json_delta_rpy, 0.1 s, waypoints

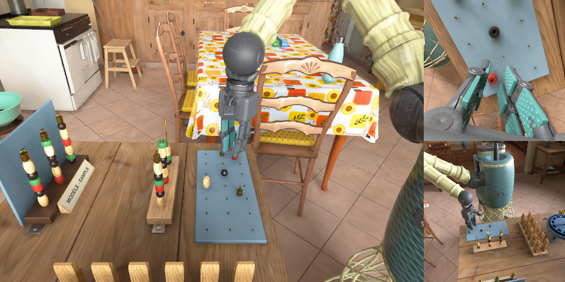R 490 -298 51, 1 0 -100, 73 -69 0, 23. Camera 613 266 427, -10 -84 -54, -100 9 4

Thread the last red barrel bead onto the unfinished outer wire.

{"arm": {"position": {"x": 0.2, "y": 0.3, "z": -14.6}, "rotation": {"roll": -0.4, "pitch": 0.0, "yaw": -0.9}}}
